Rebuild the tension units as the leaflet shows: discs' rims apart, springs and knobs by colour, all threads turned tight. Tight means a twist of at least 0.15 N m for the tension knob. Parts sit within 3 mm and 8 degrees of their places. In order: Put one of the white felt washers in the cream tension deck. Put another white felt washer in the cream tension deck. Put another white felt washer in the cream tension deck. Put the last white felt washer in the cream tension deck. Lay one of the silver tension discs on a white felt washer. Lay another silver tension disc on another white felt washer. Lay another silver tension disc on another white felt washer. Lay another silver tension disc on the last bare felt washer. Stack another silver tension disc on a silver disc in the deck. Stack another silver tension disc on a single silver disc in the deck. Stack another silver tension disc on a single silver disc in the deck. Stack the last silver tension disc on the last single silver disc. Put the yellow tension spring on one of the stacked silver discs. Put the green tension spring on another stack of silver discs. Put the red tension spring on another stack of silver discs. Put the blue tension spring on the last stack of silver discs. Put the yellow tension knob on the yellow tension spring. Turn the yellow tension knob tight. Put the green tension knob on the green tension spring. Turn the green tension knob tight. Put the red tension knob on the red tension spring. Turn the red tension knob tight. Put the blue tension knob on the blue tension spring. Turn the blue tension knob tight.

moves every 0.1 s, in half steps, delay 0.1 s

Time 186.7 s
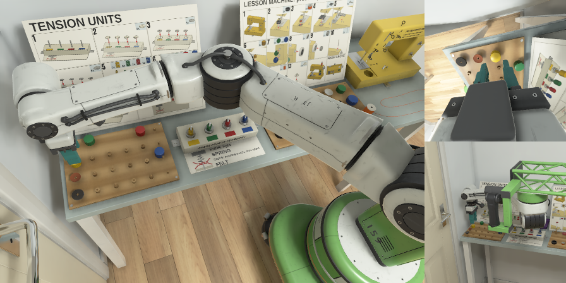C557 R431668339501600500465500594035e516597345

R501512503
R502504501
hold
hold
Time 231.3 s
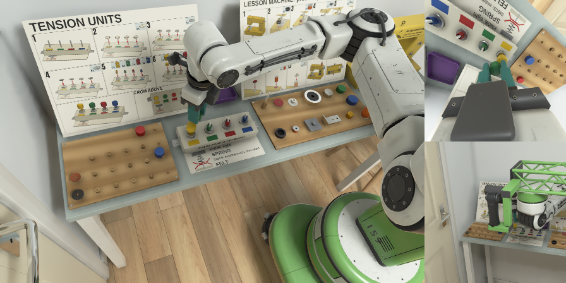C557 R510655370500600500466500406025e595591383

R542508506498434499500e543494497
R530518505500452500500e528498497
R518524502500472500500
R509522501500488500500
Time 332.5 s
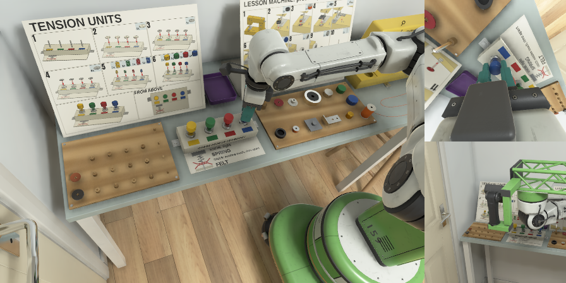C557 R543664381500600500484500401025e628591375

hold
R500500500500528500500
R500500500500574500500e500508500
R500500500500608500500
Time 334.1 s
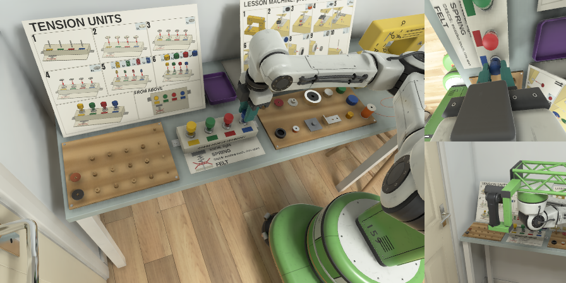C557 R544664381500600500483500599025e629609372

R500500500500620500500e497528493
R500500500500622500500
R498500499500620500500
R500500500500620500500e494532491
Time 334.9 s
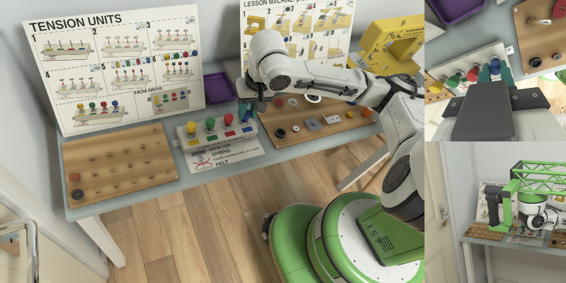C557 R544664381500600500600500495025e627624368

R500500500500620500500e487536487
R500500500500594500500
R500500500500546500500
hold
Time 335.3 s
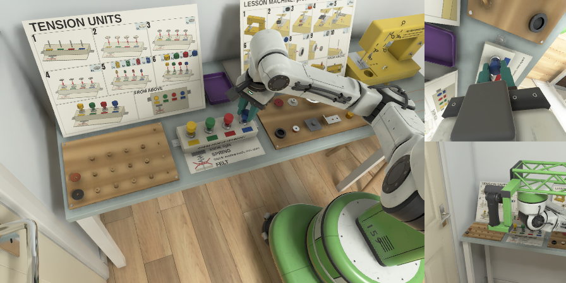C557 R544664381500600500570500428025e625630365

hold
R500500500500500500510
R500500500500500500507
hold
hold
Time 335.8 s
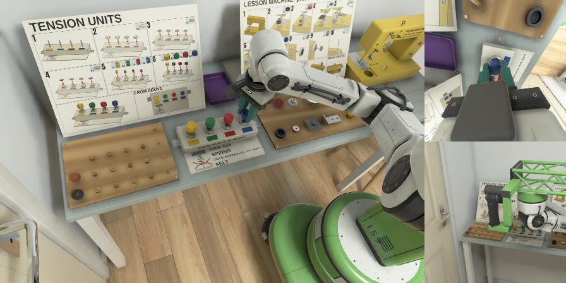C557 R544664381500600500568500427031e625630365

R500500500500492500500
R500500500500450500500e507480507
R500498500500406500500
R500498500500384500500e512460515
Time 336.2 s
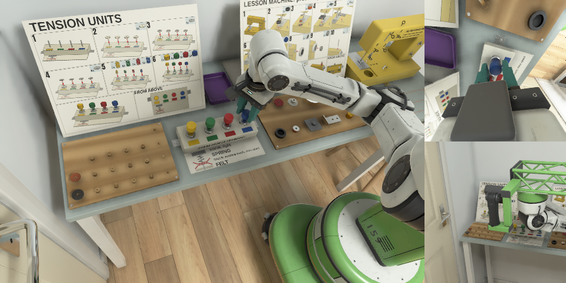C557 R544664381500600500584500446032e626626367

R500500500500380500500
R500500500500380500500e511462512
R500498500500380500500
R500498500500380500500
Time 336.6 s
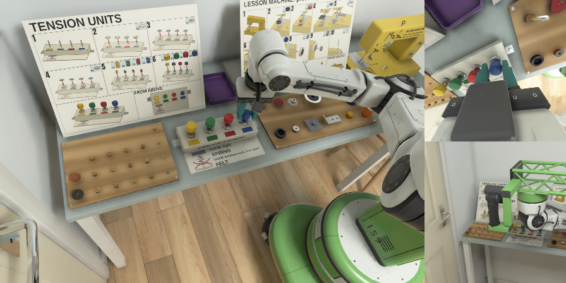C557 R543664381500600500595500532032e628618370

R500500500499380502500e506466509
R500500500499380502500
R502500501500380500500
R501498498500380500500e502466508
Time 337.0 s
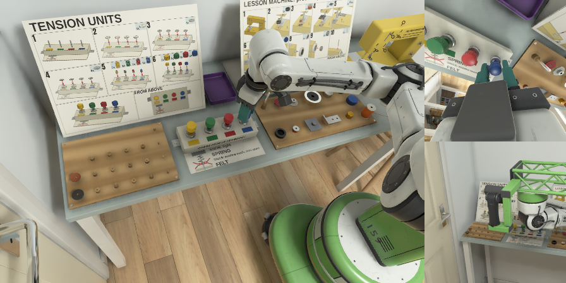C557 R543664381500600500535500594032e629611371

R500498500500380500500
R500500500502380501500
R500500500500380500500e503468507
R500498500500380500500
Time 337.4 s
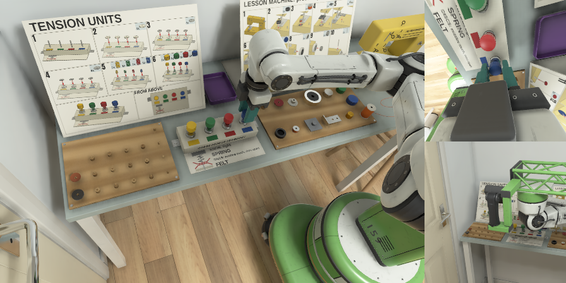C557 R543664381500600500448500586032e629604373

R500500500500380500500
R500500500500380500500
R500498500500380500500e499472504
R500500500499380502500
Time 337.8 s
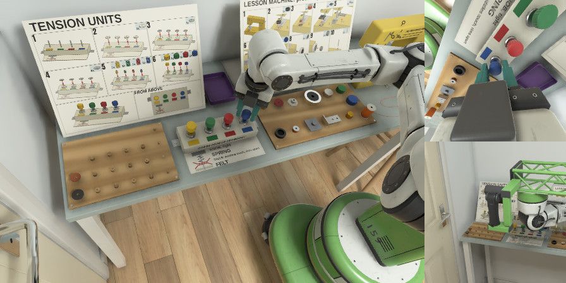C557 R543664381501600500401501513032e629599374

R500500500499380502500
R501500498502380501500e498474503
R501498498502380501500
R502498501500380500500
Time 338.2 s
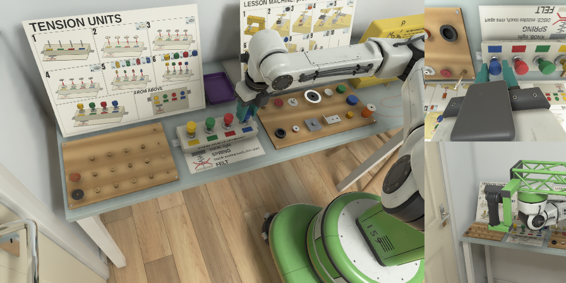C557 R543664381500600500428500431032e629593375

R499498502500388500493
R500500500500430500500
hold
hold
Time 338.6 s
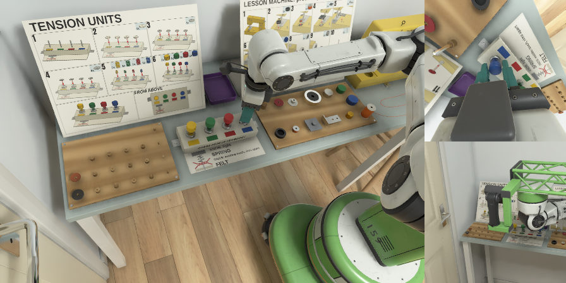C557 R543664381500600500484500401028e628591375

R500500500500500500493
hold
R500500500500508500493
R500500500500550500504
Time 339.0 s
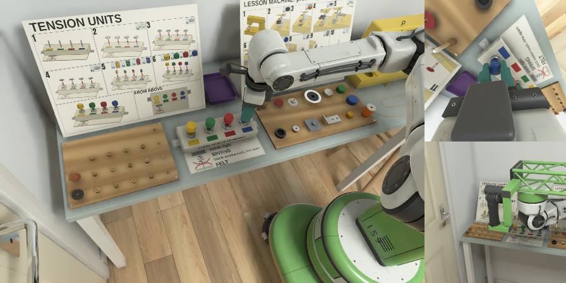C557 R543664381500600500483500401025e628591375

R500500500500594500500e504514498
R500500500500614500500
R500500500500618500500
R500500500500620500500e502524497
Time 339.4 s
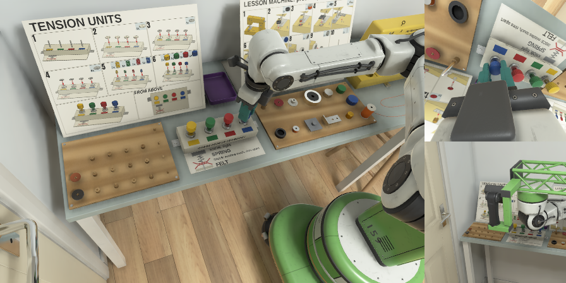C557 R544664381500600500425500434025e629595374

R500500500500620500500
R500500500500620500500
R500500500500620500500e502520497
R500500500500620500500
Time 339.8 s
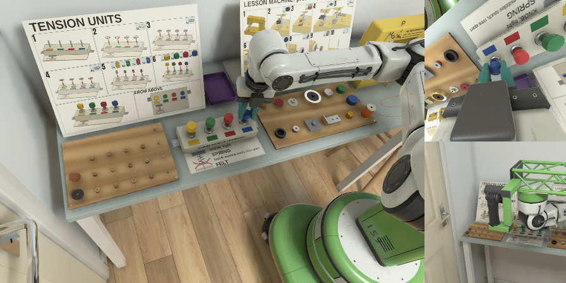C557 R544664381500600500401500517025e629600374

R500500500500620500500
R498500499500620500500
R498500499500620500500
R498500499500620500500e499526494
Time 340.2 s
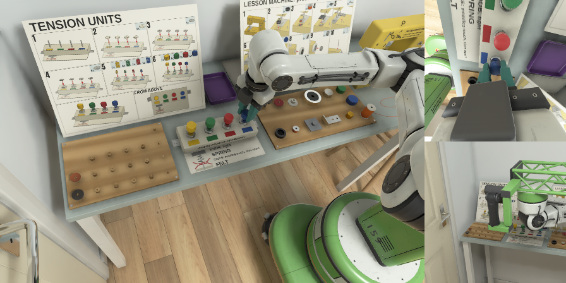C557 R544664381500600500452500587025e629607372

R500500500500620500500
R500500500500620500500
R500500500500620500500e497530493
R498500499500620500500
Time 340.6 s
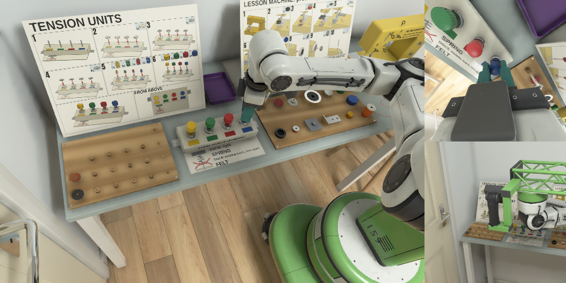C557 R544664381500600500538500593025e629613371

R498500499500618500500e499522494
R500500500500610500500e502494501
R500500500500602500500
R500500500500594500500e503500499
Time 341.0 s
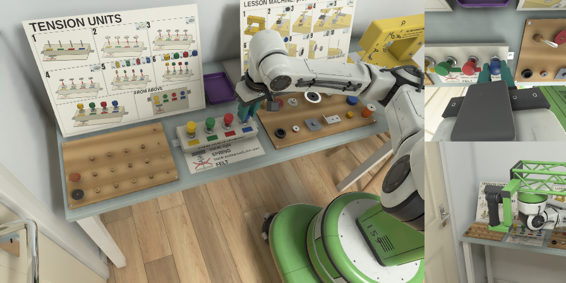C557 R544664381500600500594500534025e628615370

R500500500500586500500e504480505
R500500500500578500500
R500500500500574500500
R500500500500568500504e498516496
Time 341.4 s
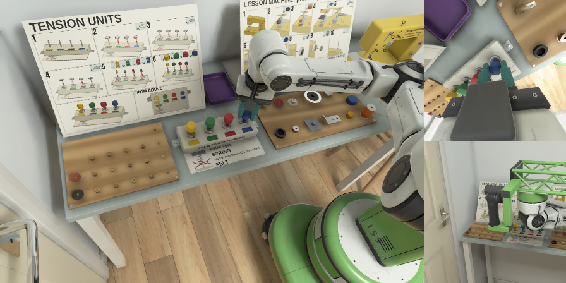C557 R544664381500600500597500474026e629614370

R500500500500564500500
R500500500500560500500
R500500500500554500500
R500500500500534500500
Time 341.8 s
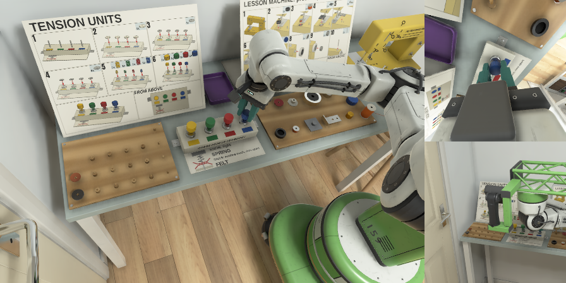C557 R544664381500600500575500434026e628618369

hold
R500500500500502500504
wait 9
R500502500500500500510
R500502500500500500509
hold
hold
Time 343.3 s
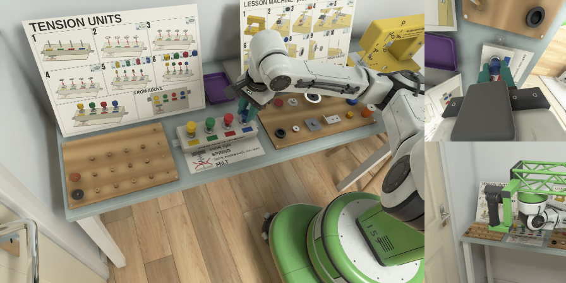C557 R544664381500600500569500427025e628618369

hold
hold
hold
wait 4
R500496500e501490503
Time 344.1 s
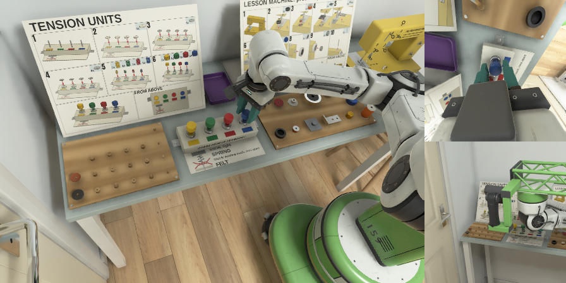C557 R544665381500600500569500427034e628618369

R500486500e503468509
R498470499e506446516
R495446497500494500500e500440519
R490424493500484500540
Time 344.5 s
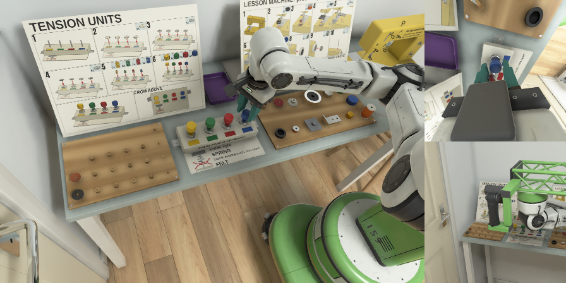C557 R543660381500600500569500428034e628609372

R479424484500462500540e480428523
R467434474500442500540e469420525
R458446470500428500540e463436524
R456458469498424499540e451462520
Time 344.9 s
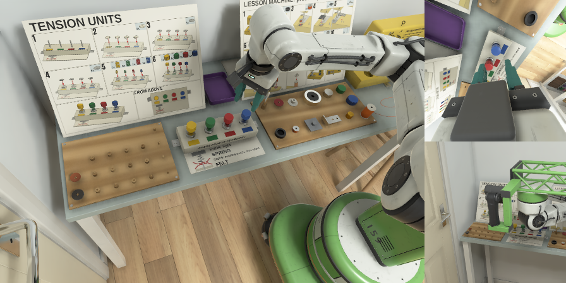C557 R538645377500600501589500454052e622594377

R461466472498432499538e456478516
R468474476500446500500e463484512
R478482483499462502500e474490507
R487488491499478502500
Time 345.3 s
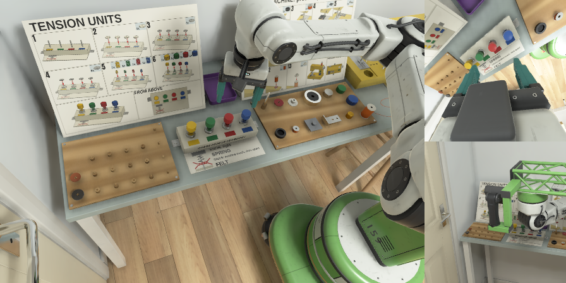C557 R530638371500600500600500499088e614590380

R495494497500490500500
hold
hold
hold
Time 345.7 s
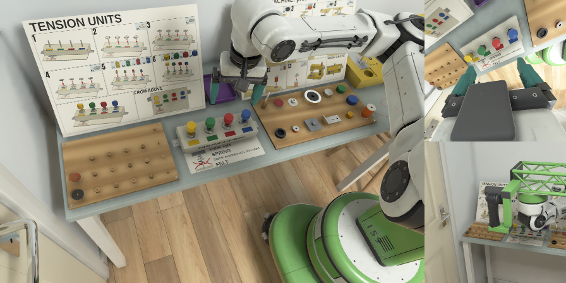C557 R529637370500600500600500506094e613590380

hold
hold
hold
hold
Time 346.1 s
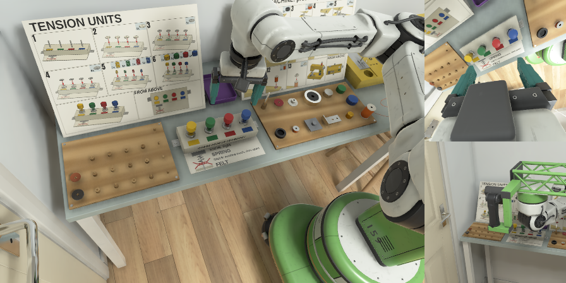C557 R529637370500600500600500506094e614590380

hold
hold
hold
hold
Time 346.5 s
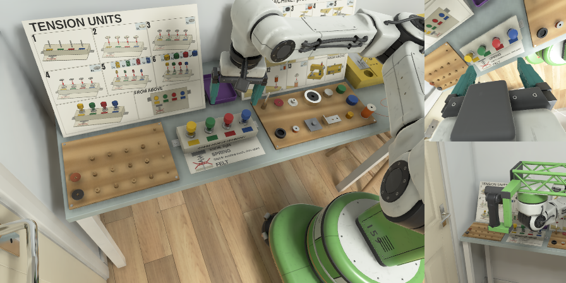C557 R529637370500600500600500506094e614590380

done
